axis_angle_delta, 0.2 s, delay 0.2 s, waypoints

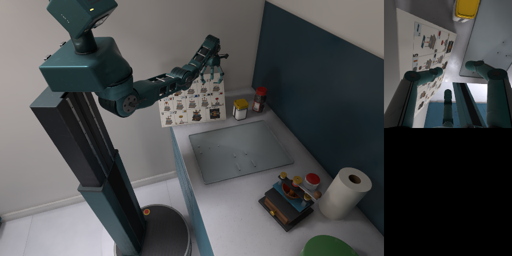R 398 549 290, 0 -7 -100, -5 -100 7, 63, tips 0 -21 152, 42 24 153, -42 24 153. Base. Camera 384 -616 991, -7 73 -68, 100 6 -4

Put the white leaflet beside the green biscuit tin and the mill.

position: 0.1 -0.1 -0.1; rotation: 0.40 -0.71 -0.58 0.1; gripper: 6.2; thumb: 0.0 0.0 0.1; index: 0.0 0.0 0.0; middle: 0.0 0.0 0.0
base: 0.4 0.0 5.1
